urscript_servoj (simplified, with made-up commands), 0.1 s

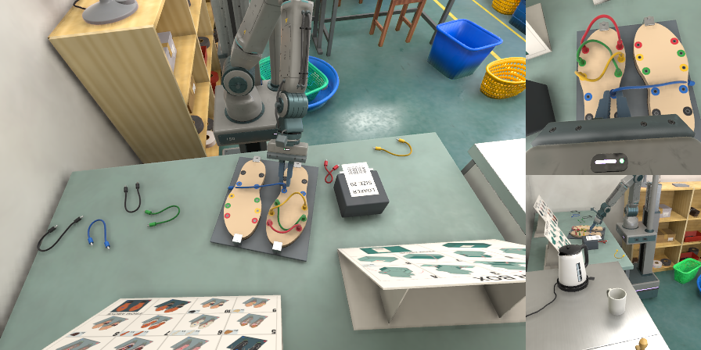R joints -86 25 -67 138 7 5 38, 467 114 870, 54 -16 -83, -30 -95 -1, 10. Torso joints 423. Camera 884 64 1516, -57 -2 -82, 8 99 -8
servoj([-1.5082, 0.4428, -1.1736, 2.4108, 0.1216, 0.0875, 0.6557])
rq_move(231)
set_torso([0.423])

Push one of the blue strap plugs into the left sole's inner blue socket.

servoj([-1.5099, 0.4484, -1.1740, 2.4178, 0.1238, 0.0721, 0.6582])
rq_move(254)
